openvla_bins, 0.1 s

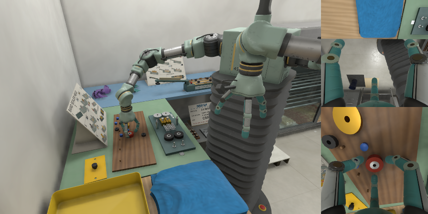R -186 150 1115, 4 89 46, 83 23 -51, 58, tips 0 -37 147, 32 18 146, -32 19 146. L 257 37 591, 4 89 46, -72 -29 63, 142, tips 0 82 147, 71 -41 147, -71 -41 147. Base. Camera 674, -4 -89 -46

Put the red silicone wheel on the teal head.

128 129 129 128 128 128 91 128 130 128 127 127 128 129 127 128 128 128 128 128 128 128 255 128 128 128 128 128 128 128 128 128 128 128 128
